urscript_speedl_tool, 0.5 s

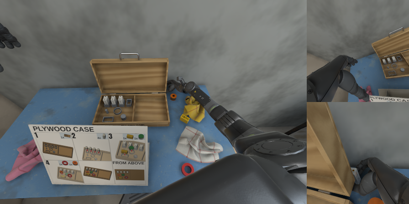R 79 620 627, -77 64 3, 4 0 100, 35, tips 15 22 124, 24 72 125, 6 72 125, -10 40 66, -21 39 59. L -353 153 274, 0 100 0, 37 0 -93, 96, tips 15 12 123, 21 -106 124, 4 -106 125, -13 -107 122, -28 -104 102. Base. Head -22 50. Camera 649, 0 77 63, 100 0 0

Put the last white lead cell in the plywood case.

speedl(in_tool([0.000, 0.000, 0.004, 0.00, 0.00, 0.00]), a=5) # right
rq_move(190) # right
set_thumb([0.000, 0.010, 0.000]) # right
set_index([0.000, -0.012, 0.000]) # right
set_middle([0.000, -0.015, 0.000]) # right
set_ring([0.000, 0.000, 0.000]) # right
set_little([0.000, 0.000, 0.000]) # right
speedl(in_tool([-0.001, 0.000, 0.000, 0.00, 0.00, 0.00]), a=5) # left
rq_move(0) # left
set_thumb([0.000, 0.000, 0.000]) # left
set_index([0.000, 0.000, 0.000]) # left
set_middle([0.000, 0.000, 0.000]) # left
set_ring([0.000, 0.000, 0.000]) # left
set_little([0.000, 0.000, 0.000]) # left
set_base([0.000, 0.000, 0.000])
set_head([0.00, 0.00])
